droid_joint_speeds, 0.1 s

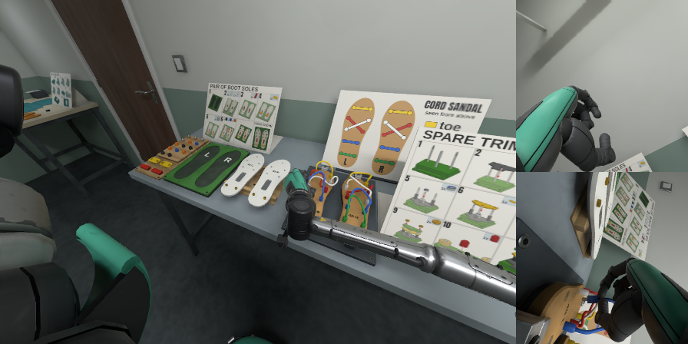R joints 76 11 -96 98 -5 -73 21, 550 102 73, 83 -37 -43, 44 90 7, 0, tips 15 38 106, 21 53 110, 7 45 63, -10 43 56, -22 42 51. L joints 136 63 -71 112 62 -76 49, 479 233 598, 76 0 -65, -65 0 -76, 15, tips 17 -26 106, 17 -68 108, 7 -43 74, -10 -40 66, -21 -39 59. Torso joints 250. Base. Head 28 33. Camera 131 41 463, 67 39 -63, 46 -89 -5

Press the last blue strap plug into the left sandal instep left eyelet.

[-0.12, 0.07, 0.04, 0.01, -0.18, 0.12, 0.26, 0.99, 0.000, 0.000, 0.000, 0.000, 0.000, 0.000, 0.000, 0.000, 0.000, 0.000, 0.000, 0.000, 0.000, 0.000, 0.000, 0.00, 0.00, 0.00, 0.00, 0.00, 0.00, 0.00, 0.85, 0.000, 0.000, 0.000, 0.000, 0.000, 0.000, 0.000, 0.000, 0.000, 0.000, 0.000, 0.000, 0.000, 0.000, 0.000, 0.000, 0.000, 0.000, 0.00, 0.00, 0.00]
